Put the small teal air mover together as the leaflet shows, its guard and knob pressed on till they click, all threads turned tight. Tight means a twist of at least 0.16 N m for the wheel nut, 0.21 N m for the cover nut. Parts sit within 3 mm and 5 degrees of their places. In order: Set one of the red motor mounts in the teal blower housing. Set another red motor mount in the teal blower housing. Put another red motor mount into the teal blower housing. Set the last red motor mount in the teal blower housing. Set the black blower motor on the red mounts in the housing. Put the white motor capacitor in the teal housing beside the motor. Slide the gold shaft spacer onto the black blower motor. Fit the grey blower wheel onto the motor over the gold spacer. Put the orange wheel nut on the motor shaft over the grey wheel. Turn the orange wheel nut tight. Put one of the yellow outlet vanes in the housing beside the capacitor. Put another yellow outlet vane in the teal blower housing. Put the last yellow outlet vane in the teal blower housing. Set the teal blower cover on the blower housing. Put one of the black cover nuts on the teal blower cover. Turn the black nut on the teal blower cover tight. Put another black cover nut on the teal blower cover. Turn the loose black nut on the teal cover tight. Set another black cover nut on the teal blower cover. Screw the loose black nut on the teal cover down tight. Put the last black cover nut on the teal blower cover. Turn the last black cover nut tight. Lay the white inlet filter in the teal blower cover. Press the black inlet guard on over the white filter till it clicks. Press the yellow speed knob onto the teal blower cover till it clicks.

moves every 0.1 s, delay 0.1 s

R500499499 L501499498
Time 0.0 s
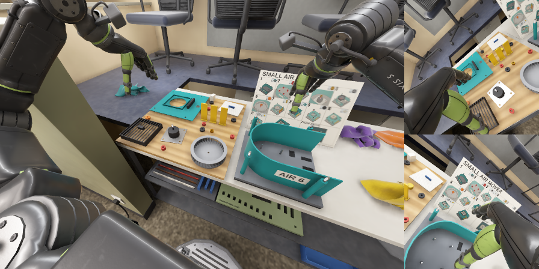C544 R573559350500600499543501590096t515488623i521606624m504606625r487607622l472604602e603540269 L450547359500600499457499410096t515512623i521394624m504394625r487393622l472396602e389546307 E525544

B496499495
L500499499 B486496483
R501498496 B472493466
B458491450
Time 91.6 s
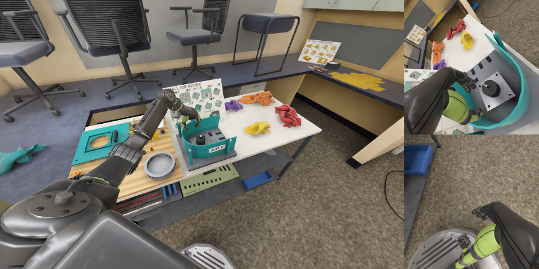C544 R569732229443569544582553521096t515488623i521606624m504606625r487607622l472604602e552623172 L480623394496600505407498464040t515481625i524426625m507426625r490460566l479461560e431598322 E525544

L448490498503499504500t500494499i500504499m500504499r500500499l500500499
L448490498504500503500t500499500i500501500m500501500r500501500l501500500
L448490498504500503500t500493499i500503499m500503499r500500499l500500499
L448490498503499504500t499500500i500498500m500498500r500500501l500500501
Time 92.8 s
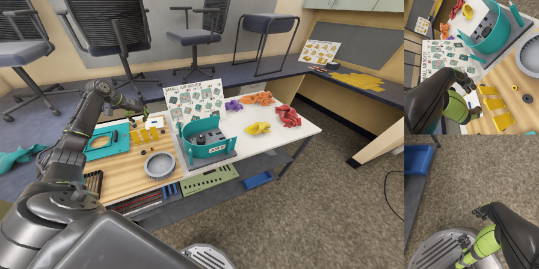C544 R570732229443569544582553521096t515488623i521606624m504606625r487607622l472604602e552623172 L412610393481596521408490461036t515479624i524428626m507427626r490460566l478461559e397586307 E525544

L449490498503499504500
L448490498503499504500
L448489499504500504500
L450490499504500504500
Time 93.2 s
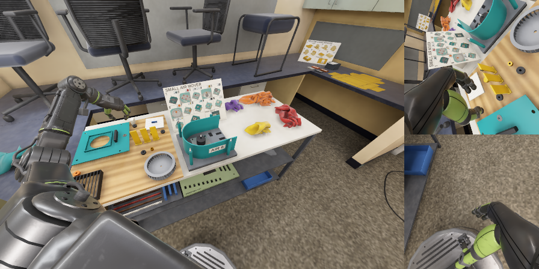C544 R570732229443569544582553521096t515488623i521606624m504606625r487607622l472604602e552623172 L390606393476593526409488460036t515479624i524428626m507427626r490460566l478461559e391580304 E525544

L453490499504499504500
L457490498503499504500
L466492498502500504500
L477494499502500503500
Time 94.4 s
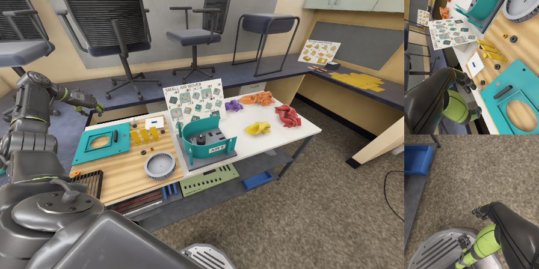C544 R570732230443569544582553521096t515488623i521606624m504606625r487607622l472604602e553623172 L362601392469589533410485458036t515479624i524428626m507427626r490460566l478461559e390569307 E525544

B496529474
B495539465
B495547459
B495552455
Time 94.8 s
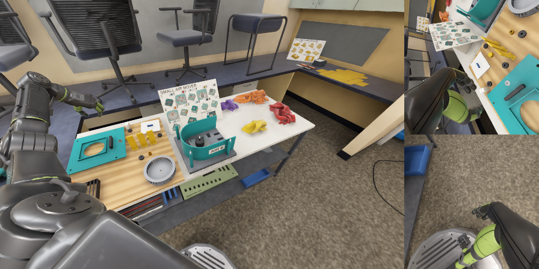C544 R569732230443569544582553521096t515488623i521606624m504606625r487607622l472604602e555623173 L361600392469589533410485458036t515479624i524428626m507427626r490460566l478461559e390568305 E525544

B494554453
B494553453
B495549457
B496543462
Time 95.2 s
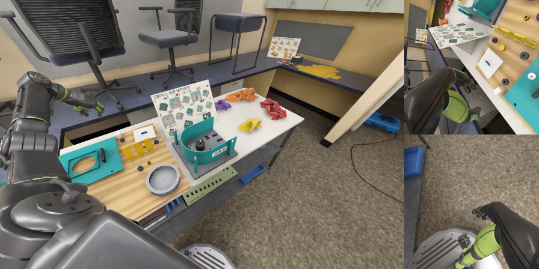C544 R570732229444570544582553521096t515488623i521606624m504606625r487607622l472604602e557623172 L362601392470589533410485458036t515479624i524428626m507427626r490460566l478461559e392568305 E525544

B496534470
B497523479
B499511490
hold
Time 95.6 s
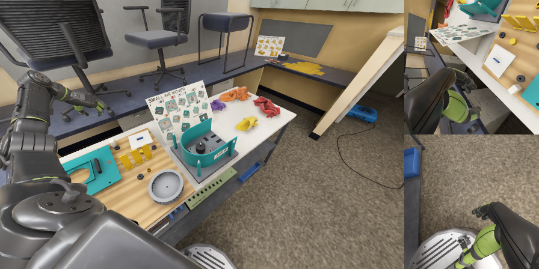C544 R571732229444570544582553521096t515488623i521606624m504606625r487607622l472604602e555623171 L363601392470589533410485458036t515479624i524428626m507427626r490460566l478461559e392568306 E525544

hold
hold
hold
hold
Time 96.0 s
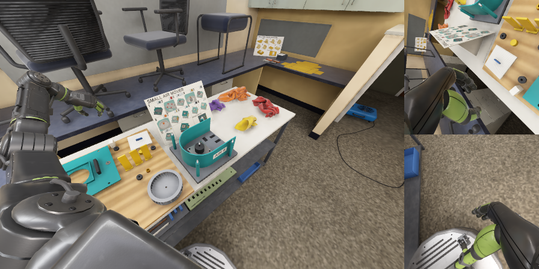C544 R570732230443569544582553521096t515488623i521606624m504606625r487607622l472604602e552623172 L362600392469589533410484458036t515479624i524428626m507427626r490460566l478461559e389568307 E525544

hold
hold
hold
hold
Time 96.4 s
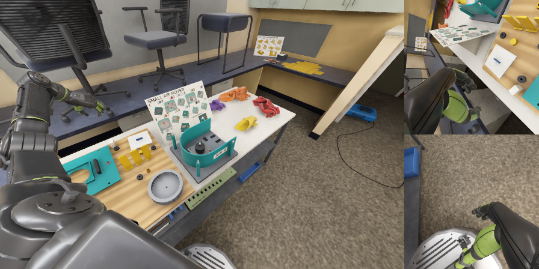C544 R570732229443570544582553521096t515488623i521606624m504606625r487607622l472604602e553623172 L362601392469589533410485458036t515479624i524428626m507427626r490460566l478461559e390568307 E525544

hold
R500502500 L501502500
R500507500e500507500 L501507500e500507501
R500514500e500514498 L502513500e500514500
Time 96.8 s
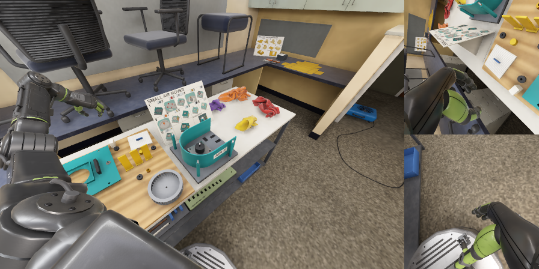C544 R570732229443570544582553521096t515488623i521606624m504606625r487607622l472604602e552623172 L362601392469589533410485458036t515479624i524428626m507427626r490460566l478461559e390569307 E525544

R501520499e500520499 L502518499e500521500
R501524499e499523503 L501522499e500523500
R501526500e499524505 L501525499e500523500
R500525500e499524504 L501524500e500523500
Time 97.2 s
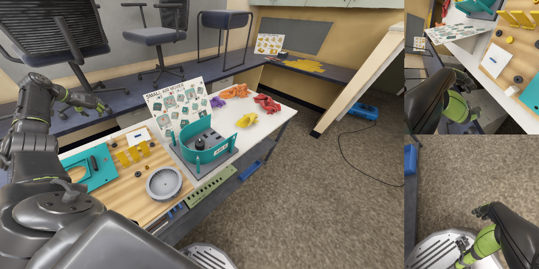C544 R570733230443569544582553521096t515488623i521606624m504606625r487607622l472604602e552622173 L362602392469589533410485458036t515479624i524428626m507427626r490460566l478461559e390568307 E525544

R500523500e499522501 L501521500e500522500
R501521500e500521499 L502520500e500522500
R501521500e500521499 L502520499e500521500
R501521500e500521499 L501519499e500521500
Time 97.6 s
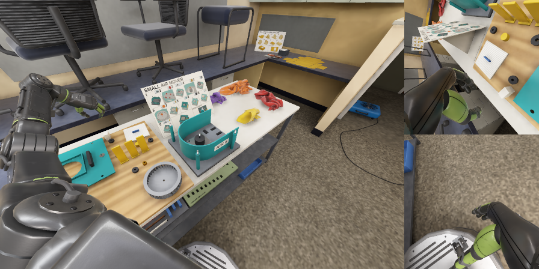C544 R570734230443569544582553521096t515488623i521606624m504606625r487607622l472604602e552623174 L362603392469589533410485458036t515479624i524428626m507427626r490460566l478461559e390568307 E525544

R500521500e500521499 L501519500e500521501
R500521500e500521499 L501520500e500521501
R500521500e500521500 L502521500e500521500
R501520500e500520499 L502519500e500520500
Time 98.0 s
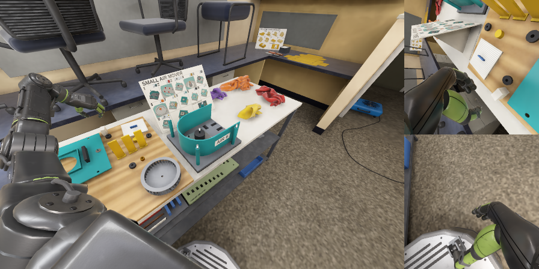C544 R570734229443569544582553521096t515488623i521606624m504606625r487607622l472604602e552622174 L362602392469589533410485458036t515479624i524428626m507427626r490460566l478461559e390568307 E525544

R501520500e500520499 L502519500e500520501
R501519500e500520498 L501518500e501520501
R500515500e501517494 L501514500e501518502
R500509500e501511494 L502507500e500511501
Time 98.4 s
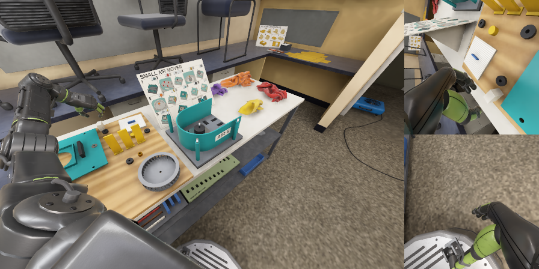C544 R570733230443569545582553521096t515488623i521606624m504606625r487607622l472604602e552622174 L362602392469589533410485458036t515479624i524428626m507427626r490460566l478461559e390568307 E525544

hold
R501500500
hold
L501501501
